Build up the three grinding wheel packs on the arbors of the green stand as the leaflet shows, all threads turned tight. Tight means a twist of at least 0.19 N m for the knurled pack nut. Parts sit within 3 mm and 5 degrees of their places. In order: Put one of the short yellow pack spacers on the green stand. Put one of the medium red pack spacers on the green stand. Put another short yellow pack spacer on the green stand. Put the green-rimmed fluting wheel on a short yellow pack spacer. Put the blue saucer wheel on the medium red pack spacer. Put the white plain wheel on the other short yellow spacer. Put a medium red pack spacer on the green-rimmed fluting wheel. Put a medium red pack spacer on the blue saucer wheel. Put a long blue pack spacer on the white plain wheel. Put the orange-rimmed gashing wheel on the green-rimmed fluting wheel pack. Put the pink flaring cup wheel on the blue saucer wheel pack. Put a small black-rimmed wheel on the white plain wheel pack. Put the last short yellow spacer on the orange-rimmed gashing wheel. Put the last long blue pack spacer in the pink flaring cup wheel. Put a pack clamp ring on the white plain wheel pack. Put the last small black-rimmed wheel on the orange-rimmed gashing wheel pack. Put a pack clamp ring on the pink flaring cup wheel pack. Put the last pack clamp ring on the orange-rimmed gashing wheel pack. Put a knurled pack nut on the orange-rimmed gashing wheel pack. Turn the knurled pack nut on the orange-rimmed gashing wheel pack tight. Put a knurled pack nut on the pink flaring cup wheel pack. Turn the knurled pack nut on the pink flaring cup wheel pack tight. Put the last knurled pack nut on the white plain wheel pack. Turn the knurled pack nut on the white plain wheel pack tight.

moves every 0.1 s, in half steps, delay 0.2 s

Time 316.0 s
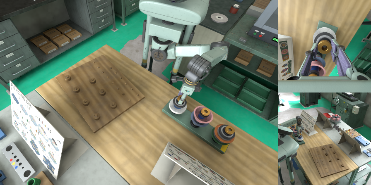C555 R566665361500600500545500589038e622635425

R500500500500610500500e500504498
R500500500500610500500e500500500
R500500500500610500500e501512492
R500500500500608500500e501512492
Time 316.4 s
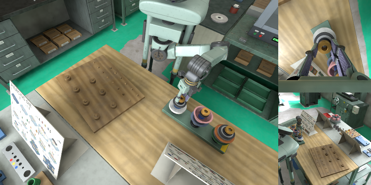C555 R566665361500600500596500529038e622635425

R500500500500598500500e501510494
R500500500500558500500
hold
hold
